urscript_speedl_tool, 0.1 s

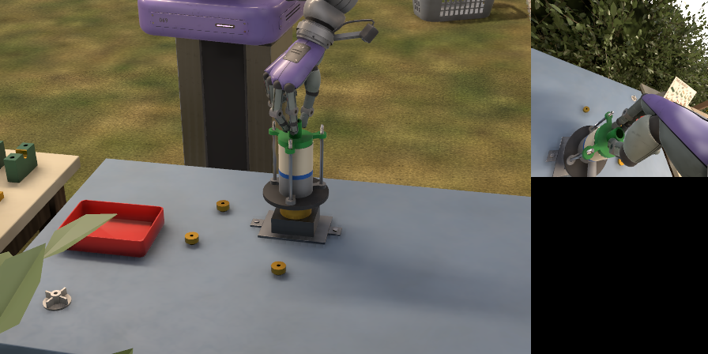R 42 554 1232, 0 100 0, -70 0 -71, 15, tips 15 32 122, 23 62 123, 7 63 123, -9 30 73, -17 31 64. Base. Camera 1561, -1 47 88, 100 2 0

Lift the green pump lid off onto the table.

speedl(in_tool([0.000, 0.000, 0.000, 0.00, 0.00, 0.00]), a=5)
rq_move(255)
set_thumb([0.000, 0.000, 0.000])
set_index([0.000, 0.000, 0.000])
set_middle([-0.008, -0.009, -0.002])
set_ring([0.001, -0.006, -0.019])
set_little([0.003, -0.001, -0.014])
set_base([0.000, 0.000, 0.00])
